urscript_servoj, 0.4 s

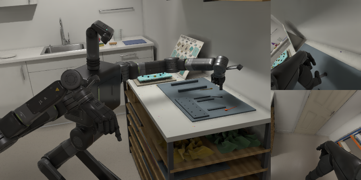R joints 129 91 -82 135 93 -92 44, 340 -338 186, 0 0 -100, 100 0 0, 65, tips 15 -9 124, 15 99 126, 7 44 74, -10 40 66, -21 39 60. L joints 93 53 -76 66 44 -115 108, 539 544 59, -1 7 -100, 29 -95 -7, 10, tips 17 -29 107, 18 -65 108, 7 -44 74, -10 -40 66, -22 -39 59. Torso joints 208. Base. Camera 839 -961 645, -48 80 -36, 87 49 -7
servoj([2.2576, 1.5815, -1.4282, 2.3539, 1.6153, -1.6086, 0.7763]) # right
rq_move(83) # right
set_thumb([0.015, -0.009, 0.124]) # right
set_index([0.015, 0.099, 0.126]) # right
set_middle([0.007, 0.044, 0.074]) # right
set_ring([-0.010, 0.040, 0.066]) # right
set_little([-0.021, 0.039, 0.060]) # right
servoj([1.6148, 0.9177, -1.3308, 1.1467, 0.7714, -2.0018, 1.8874]) # left
rq_move(229) # left
set_thumb([0.017, -0.029, 0.107]) # left
set_index([0.018, -0.065, 0.108]) # left
set_middle([0.007, -0.044, 0.074]) # left
set_ring([-0.010, -0.040, 0.066]) # left
set_little([-0.022, -0.039, 0.059]) # left
set_torso([0.208])
set_base([0.000, 0.000, 0.0000])

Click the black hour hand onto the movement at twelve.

servoj([2.2581, 1.5826, -1.4279, 2.3541, 1.6163, -1.6085, 0.7757]) # right
set_index([0.015, 0.103, 0.125]) # right
set_ring([-0.010, 0.040, 0.065]) # right
servoj([1.5491, 0.8421, -1.3174, 1.0418, 0.7672, -1.9886, 1.9821]) # left
rq_move(228) # left
set_index([0.017, -0.065, 0.107]) # left
set_little([-0.021, -0.039, 0.060]) # left
set_base([0.000, 0.000, -0.0005])
